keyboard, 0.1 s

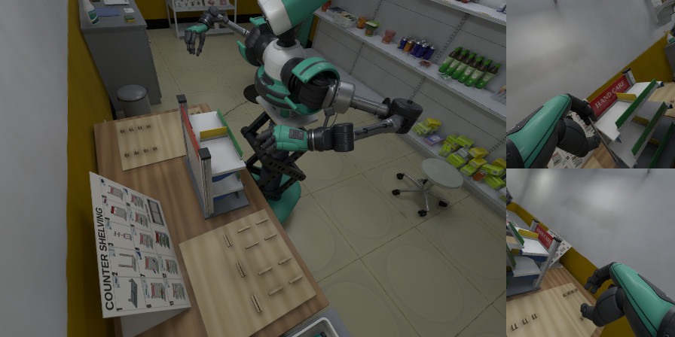R -231 490 1139, -12 85 -51, -48 -50 -72, 25, tips 15 27 124, 24 66 126, 6 67 125, -10 40 66, -22 39 60. L 82 484 510, -49 85 20, 86 51 -5, 23, tips 15 -28 124, 24 -66 125, 6 -66 126, -10 -40 66, -21 -39 59. Base. Camera 1582, 7 75 66, 100 -9 0

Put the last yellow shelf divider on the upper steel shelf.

esc
